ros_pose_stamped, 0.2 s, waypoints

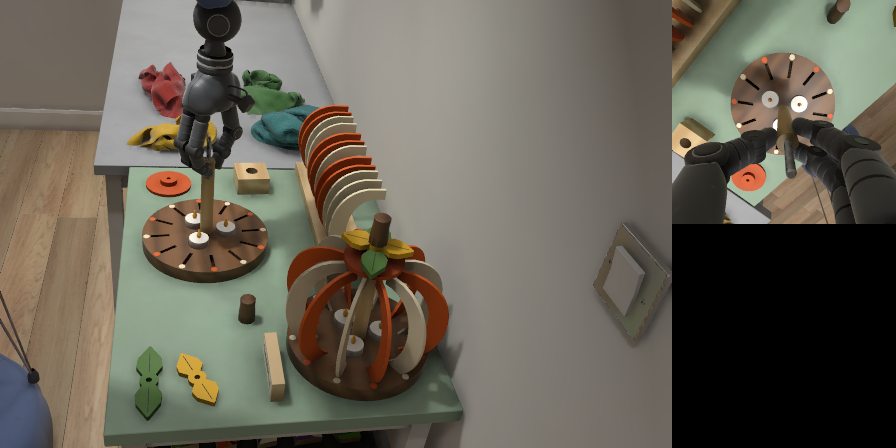R 641 -75 185, -2 -2 -100, -75 -66 3, 12, tips 0 -18 176, 15 18 178, -15 16 178. Base. Camera 580 -1170 830, 23 79 -57, 97 -19 13
pose: {position: {x: 0.6410, y: -0.0748, z: 0.1850}, orientation: {x: 0.910, y: -0.414, z: -0.005, w: 0.014}}
gripper: {position: 0.0120}
thumb: {thumb_x: 0.0000, thumb_y: -0.0179, thumb_z: 0.1764}
index: {index_x: 0.0152, index_y: 0.0176, index_z: 0.1782}
middle: {middle_x: -0.0152, middle_y: 0.0157, middle_z: 0.1781}
base: {forward: 0.0000, left: 0.0000, turn_left: 0.000}

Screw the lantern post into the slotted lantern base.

pose: {position: {x: 0.6430, y: -0.0769, z: 0.1846}, orientation: {x: 0.797, y: -0.604, z: -0.009, w: 0.013}}
gripper: {position: 0.0000}
thumb: {thumb_x: 0.0000, thumb_y: -0.0094, thumb_z: 0.1733}
index: {index_x: 0.0152, index_y: 0.0090, index_z: 0.1752}
middle: {middle_x: -0.0152, middle_y: 0.0111, middle_z: 0.1767}
